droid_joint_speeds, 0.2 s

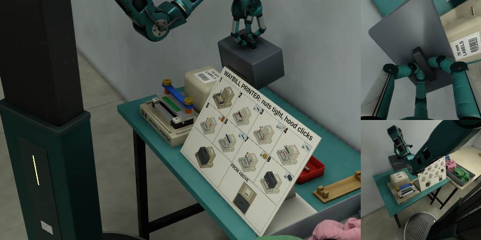R joints 20 27 95 -36 -90 -123, 531 -238 286, 19 -9 -98, -9 99 -11, 7, tips 0 -6 148, 20 12 151, -5 3 151. Torso joints 828. Base. Camera -841 -956 994, 68 49 -55, 59 -81 0

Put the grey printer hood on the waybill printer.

[-0.40, -0.31, 0.83, -0.22, -0.62, -0.05, 0.85, 0.000, 0.000, 0.000, 0.000, 0.000, 0.000, 0.000, 0.000, 0.000, 0.000, 0.000, 0.000, 0.00]
